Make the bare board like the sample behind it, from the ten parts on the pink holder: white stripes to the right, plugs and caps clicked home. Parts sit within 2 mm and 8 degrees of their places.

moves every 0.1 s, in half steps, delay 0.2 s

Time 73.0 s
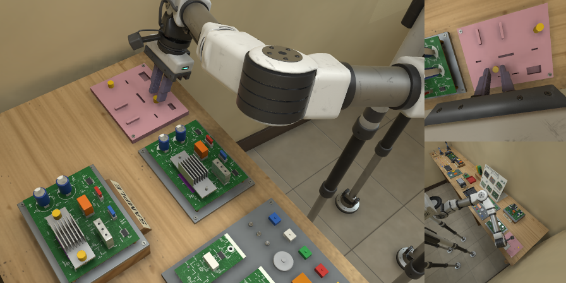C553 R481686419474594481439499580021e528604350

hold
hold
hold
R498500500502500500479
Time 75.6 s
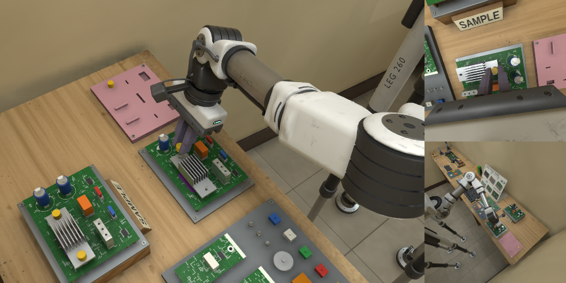C553 R497675374473594481440499580013e555591310

hold
hold
R500504502
R500510502
R500512500
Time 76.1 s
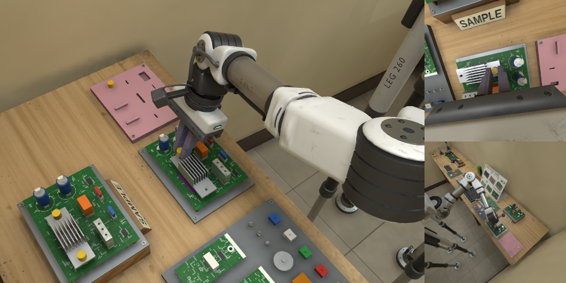C553 R497675374473594481440499580013e554591310

R498510500
R498510500
R500514500
R502516500
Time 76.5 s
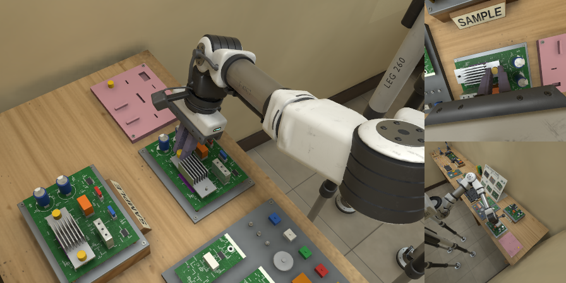C553 R496678374473594481440499580013e553593310

R502516500502500498500
R502522498
R504528497501500496500
R504528497
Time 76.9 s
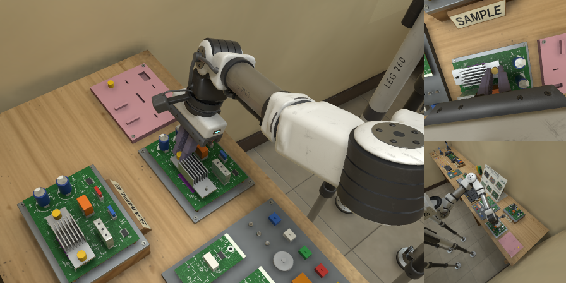C553 R496679374473594481440499580013e553594310

hold
hold
R502518498
R502508500502500498500
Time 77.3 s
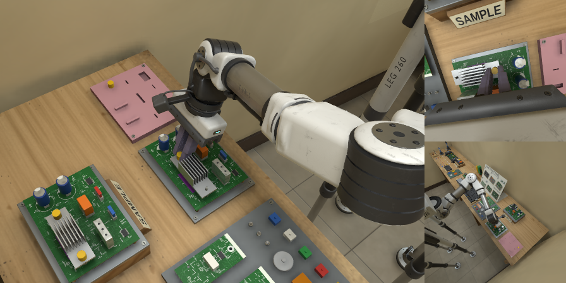C553 R496679374472594480440499580013e553594310

R500502500
R500498500500500500500
R500496500
hold
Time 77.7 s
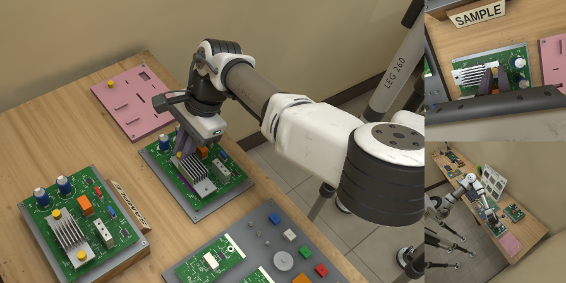C553 R496679374473594481440499580013e553594310

hold
R500498500500500502510
R500500500500500500504
hold
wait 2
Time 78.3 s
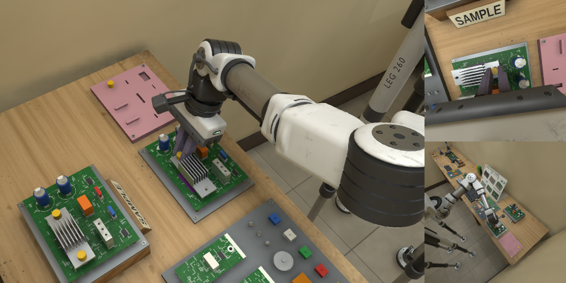C553 R496679374473595481440499580016e553594310

hold
hold
hold
R498472502
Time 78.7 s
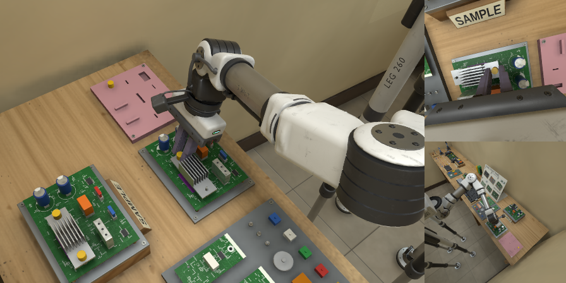C553 R496679374473594481440499580017e553593310

R493444509e506492497
R476430532e486506512
R455440555500500500504e463506538
R438464577e441504567
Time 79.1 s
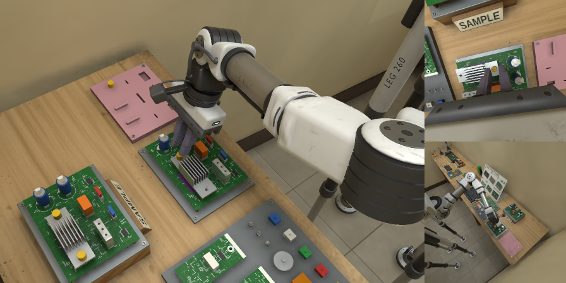C553 R495670376473594481440499580017e553593310

R431486586498500502500
R428500593
R428502591
R428502593
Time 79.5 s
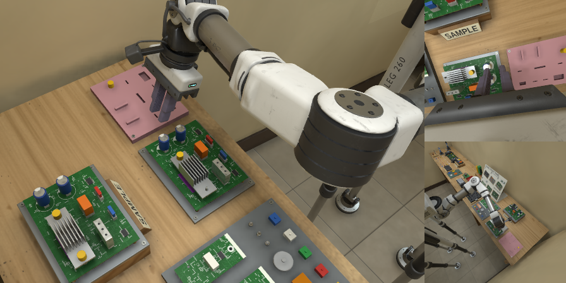C553 R482665394473594481440499580021e540594326

R428500593
R428502593498500502500
R430506589
R437516582
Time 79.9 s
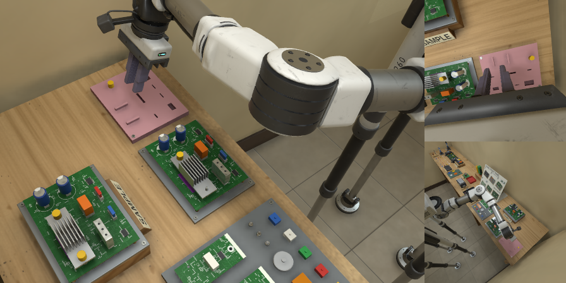C553 R466666415473594480439500580021e530599347

R445530568
R459548550
R470560534
R482562519
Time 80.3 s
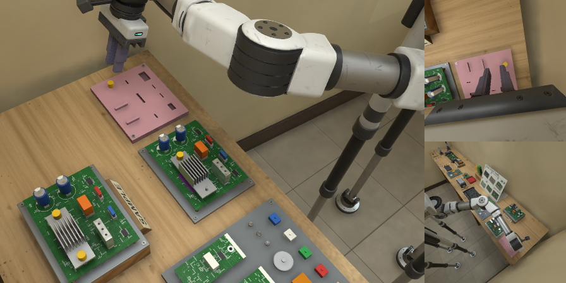C553 R456671427473594480439500580021e526606366

R493556509
R498538502
R500522500
R500510498500500502500
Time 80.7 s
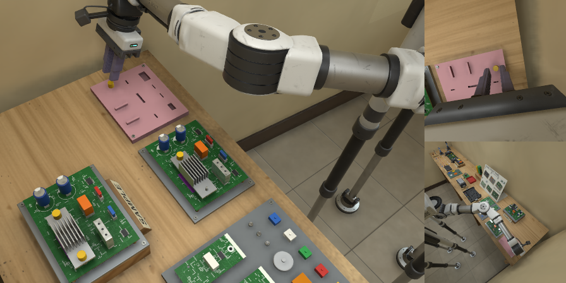C553 R454682430473594480439499580021e525612371

hold
hold
hold
R500512500
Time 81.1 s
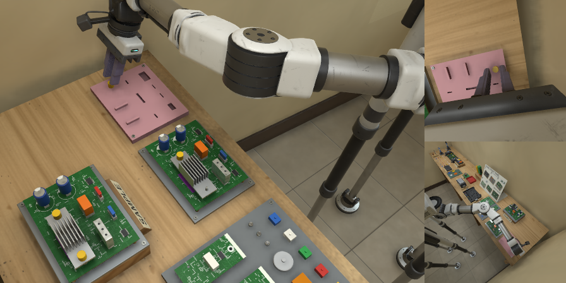C553 R454683430472594480439499580021e525613370

R500524500
R500524500
R500514500
R500506500
hold
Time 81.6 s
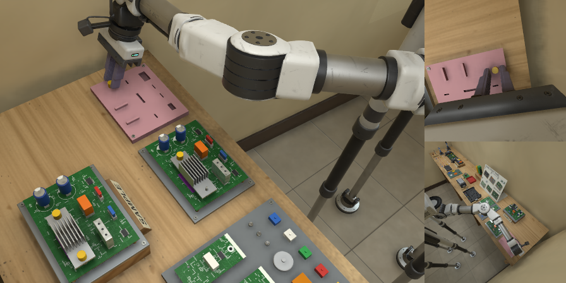C553 R454687430472594480439499580021e525615371

hold
R500500500500500500479
hold
R500502500
hold
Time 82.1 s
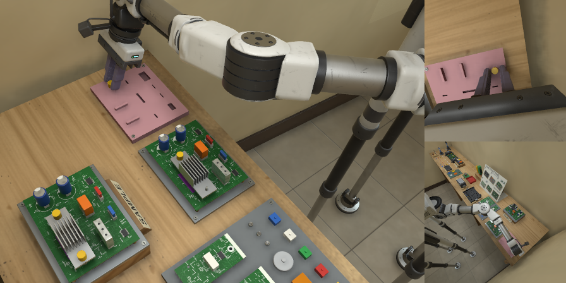C553 R454688430472594480439499580021e525615371

hold
hold
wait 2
R502472498
R505442493
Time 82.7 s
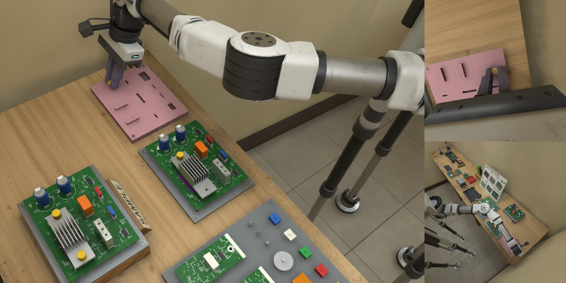C553 R454688430472594480439499580013e525615371

R519416475
R536416455
R551438430
R563466416500500498500
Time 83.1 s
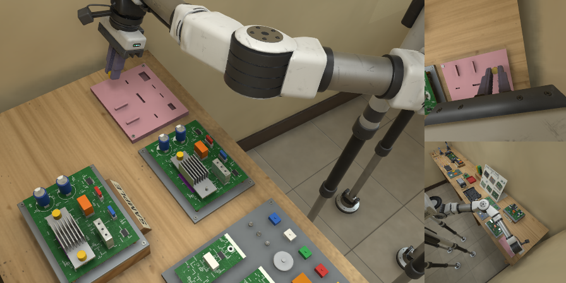C553 R459672423471594480440498580013e526606362

R572490407
R574496407
R574500407
R574500407
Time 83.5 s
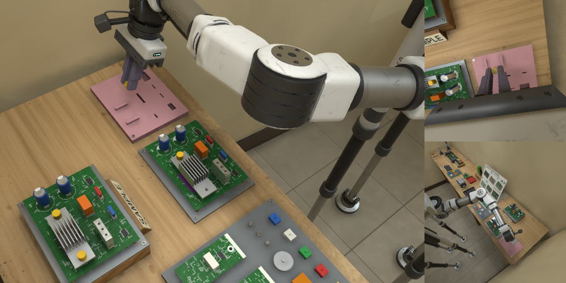C553 R471669407471594480440498580013e532599341

R574502407
R572500407
R572500407
R574500407
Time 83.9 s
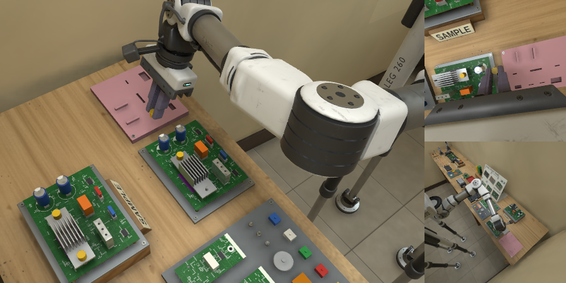C553 R488669386471594480440499580013e544594321

R574500407
R572500409
R568504412502500500500
R562510421
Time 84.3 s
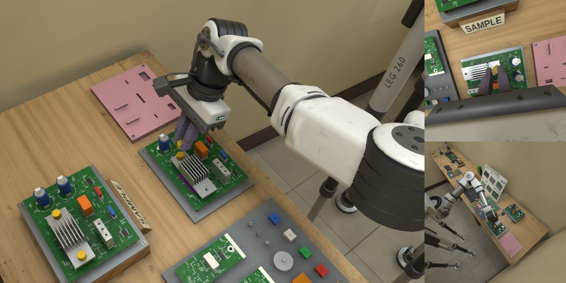C553 R502669367471594480440499580013e561591304

R543524444
R526536470
R510534488
R503520495
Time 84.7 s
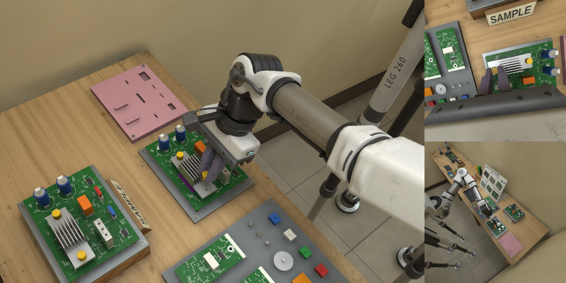C553 R510673357471594480440498580013e574592295

R500508500
hold
hold
hold
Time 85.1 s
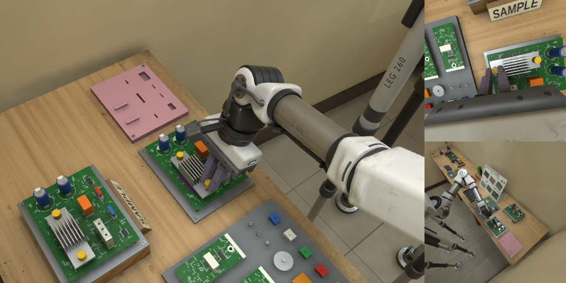C553 R510676356471594480440498580013e573593295

R500502498
R498504498
R498506498498498500500
R500508500
R500512500500500500500
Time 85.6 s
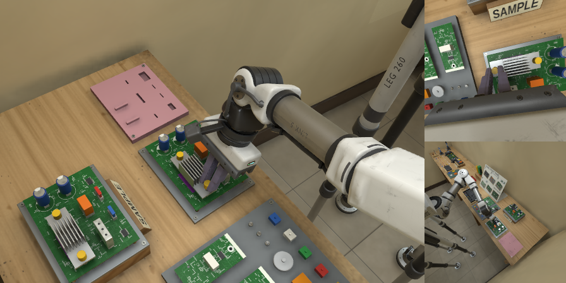C553 R510677356471594479439499580013e573594295

R500514500
R500518498
R500522500502500498500
R502520500
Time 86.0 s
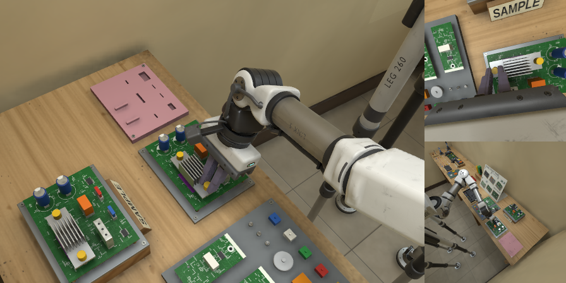C553 R510679356471594480440499580013e572595295

R502526498501500496500
hold
R504528497
R504528499503498495500
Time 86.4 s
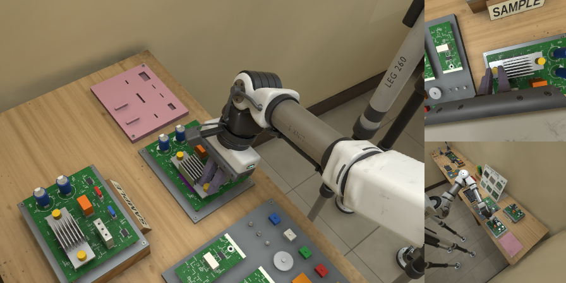C553 R510679356471593479440499580013e572595295

hold
hold
R502516500501500496500
R500506500502500498500
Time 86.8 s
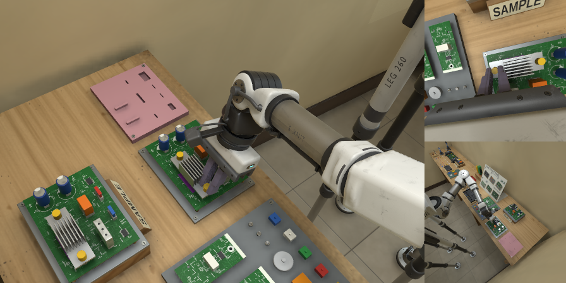C553 R510679356471593479439499579013e572595295

R500502500
R500498500500500500500
R500496500
hold
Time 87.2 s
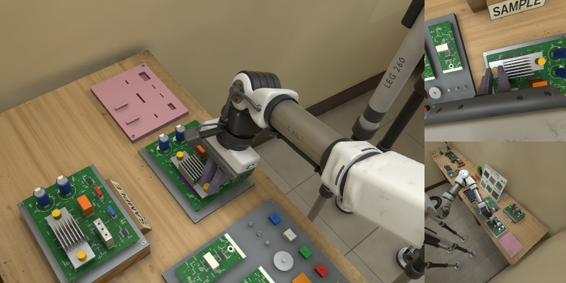C553 R510679356471593479439499580013e572595295

hold
R500498500500500502510
R500500500500500500504
hold
R500500500500500500500
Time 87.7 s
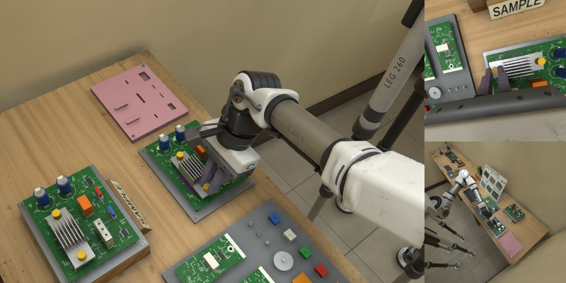C553 R510679356471593479439499580013e572595295

hold
hold
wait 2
R500476500
R500448502
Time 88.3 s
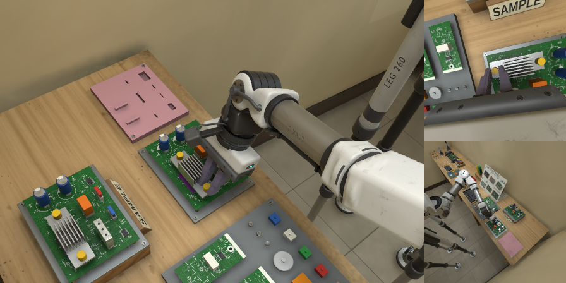C553 R510679356471593479439499580017e572595295

R506420511e518474499
R514408524498500502540e512486498
R527418549497500505540e491486509
R535436566495500505540e464500519
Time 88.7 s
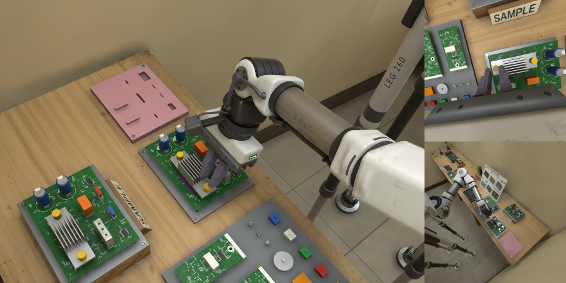C553 R511667357471593479439499580017e575591295

R533456564495500505540e457504524
R525470547497500505540
R516484528496500503540
R508490515498500500540
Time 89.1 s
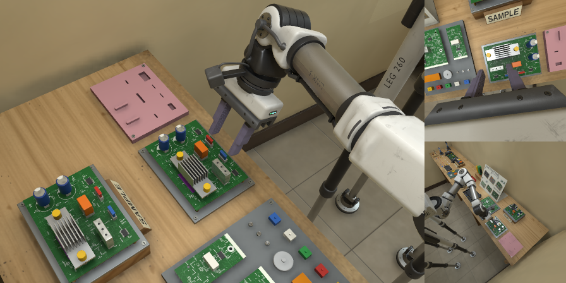C553 R517655369467592477439499580057e569590299

R503498506500500500530
R500500502
hold
hold
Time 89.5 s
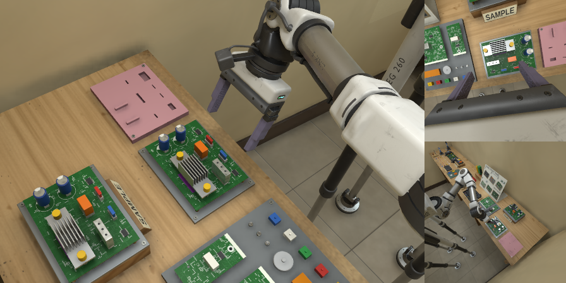C553 R519653372466591476439499580105e567589300

hold
hold
hold
hold
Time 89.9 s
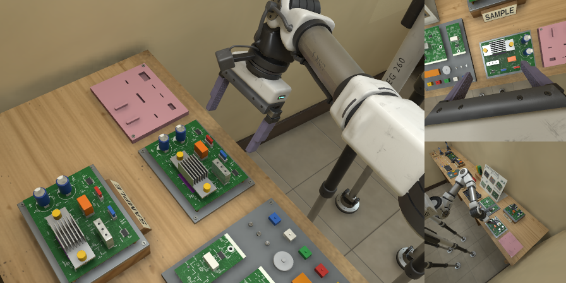C553 R519653372466591476440499580105e567589300

hold
hold
hold
hold
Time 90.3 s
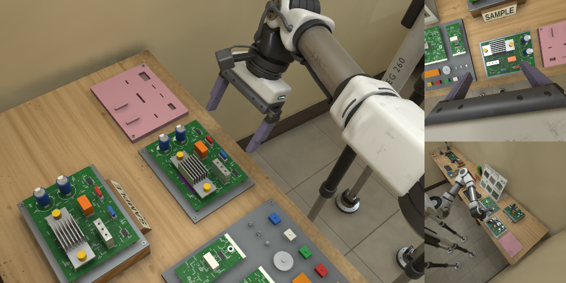C553 R519653372466591476440499580105e567589300

done
